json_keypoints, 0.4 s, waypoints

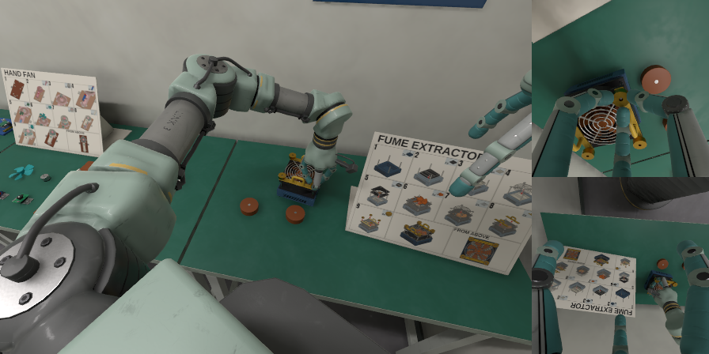R 449 -56 432, 0 0 -100, 0 100 0, 142, tips 0 -82 147, 71 41 147, -71 41 147. L 568 236 108, 0 0 -100, -90 -44 0, 18, tips 0 18 146, 14 -10 145, -16 -5 145. Base. Head 38 46. Camera 91 51 644, 54 43 -72, 62 -79 0
{"right": {"points": [449.4, -55.6, 552.5, 448.8, -136.7, 432.5, 449.3, 25.4, 432.5], "thumb": [0.0, -81.8, 146.7], "index": [70.7, 40.8, 146.7], "middle": [-70.7, 40.8, 146.7]}, "left": {"points": [568.3, 235.7, 228.5, 550.5, 227.5, 108.5, 585.1, 244.4, 108.4], "thumb": [0.0, 17.8, 145.6], "index": [13.8, -10.3, 145.1], "middle": [-16.0, -4.7, 145.0]}, "base": [0.0, 0.0, 0.000], "head": [0.663, 0.804]}

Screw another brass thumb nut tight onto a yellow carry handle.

{"right": {"points": [448.6, -56.3, 552.7, 448.2, -137.2, 432.6, 448.7, 24.9, 432.8]}, "left": {"points": [567.6, 235.4, 228.9, 563.0, 208.5, 108.8, 571.9, 263.0, 108.9], "thumb": [0.0, 25.9, 146.4], "index": [22.1, -12.5, 146.7], "middle": [-22.2, -13.7, 146.9]}, "base": [0.1, -0.1, 0.000], "head": [0.660, 0.804]}
